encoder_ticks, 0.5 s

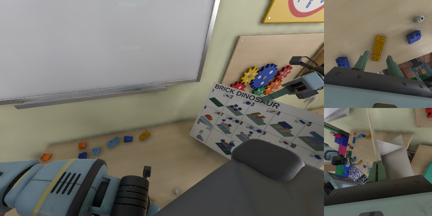R joints 145 117 -90 101 -54 98 -15, 288 -553 320, 43 59 -68, 32 -81 -49, 3. L joints 109 6 -109 126 -106 77 69, 251 -7 56, -1 0 -100, -81 -59 1, 52. Torso joints 427. Base. Camera 178 -40 565, 67 -36 -65, -47 -88 0
3693,3378,1024,3196,1428,3160,1881,3,3291,2120,805,3483,847,2920,2828,52,427,0,0,2048

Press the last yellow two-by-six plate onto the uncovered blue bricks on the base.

3693,3377,1024,3194,1431,3162,1882,0,3244,2115,758,3441,784,2896,2823,52,427,0,0,2048
